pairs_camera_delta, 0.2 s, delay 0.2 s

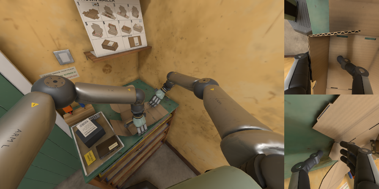R 77 72 827, -64 69 34, -5 40 -91, 45, tips 0 -32 145, 23 31 147, 0 31 146, -23 31 147. L -22 235 654, 1 77 64, -54 -53 65, 30, tips 0 23 144, 23 -25 147, 0 -25 147, -23 -25 147. Base. Head -16 41. Camera 1467, 0 -75 -66

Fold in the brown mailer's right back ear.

R: position x=-7 y=+6 z=-4 rotation rx=+0.1 ry=+0.1 rz=+0.0 grip=-1 thumb thumb_x=+0 thumb_y=+0 thumb_z=+0 index index_x=+0 index_y=+0 index_z=+0 middle middle_x=+0 middle_y=+0 middle_z=+0 ring ring_x=+0 ring_y=-1 ring_z=+0 | L: position x=+1 y=+7 z=+4 rotation rx=-1.0 ry=+0.5 rz=-0.3 grip=+5 thumb thumb_x=+0 thumb_y=+6 thumb_z=+3 index index_x=+0 index_y=+0 index_z=+0 middle middle_x=+0 middle_y=+0 middle_z=+0 ring ring_x=+0 ring_y=+1 ring_z=+1 | base forward=+0 left=+0 turn_left=+0.0
